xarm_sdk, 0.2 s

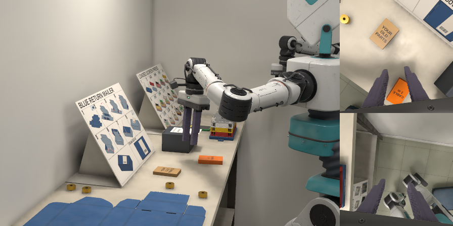R 350 -171 149, 0 1 -100, -82 -58 0, 54. L 295 462 98, 2 8 -100, 99 -15 0, 39. Base. Camera -861 1591 561, 73 -65 -22, -66 -75 1
right.set_servo_cartesian([350.5, -170.6, 148.5, -179.9, 0.3, -54.6])
right.set_gripper_position(360)
left.set_servo_cartesian([295.2, 462.3, 97.8, 179.8, -4.8, 81.3])
left.set_gripper_position(260)
base.move(0.0, 0.0, 0.0)

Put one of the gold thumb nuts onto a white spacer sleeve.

right.set_servo_cartesian([350.3, -170.6, 148.4, -179.9, 0.2, -54.6])
left.set_servo_cartesian([263.4, 516.9, 86.8, 180.0, -3.4, 83.7])
